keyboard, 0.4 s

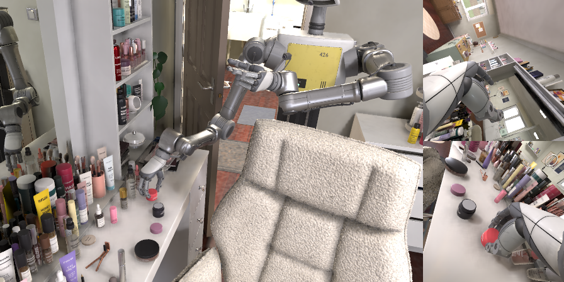R -191 881 1241, 0 100 0, -73 0 -69, 34, tips 14 25 133, 26 74 135, 6 77 135, -11 43 66. L 79 297 1096, -94 -34 6, 8 -6 99, 46, tips 12 -8 133, 16 -94 136, 7 -47 80, -11 -44 71. Camera 921, 3 45 89, 100 -6 0

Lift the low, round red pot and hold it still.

R> r36 x15 thumb 1 5 -4 index -1 -2 -1 middle 0 -2 -1 ring 0 1 -3
